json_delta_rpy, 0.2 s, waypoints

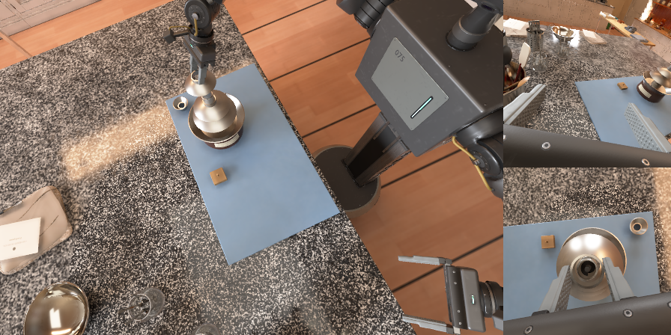R 641 -339 391, 37 5 -93, 13 -99 0, 43. L 421 432 405, 80 -47 -37, -48 -87 7, 110. Camera 655 245 1031, -6 -33 -94, -91 41 -8

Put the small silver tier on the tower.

{"right": {"position": {"x": -6.2, "y": 6.0, "z": -25.0}, "rotation": {"roll": 0.0, "pitch": 0.1, "yaw": 0.5}, "grip": 0.30}, "left": {"position": {"x": 0.4, "y": 0.0, "z": -0.2}, "rotation": {"roll": 0.0, "pitch": 0.0, "yaw": 0.5}}}
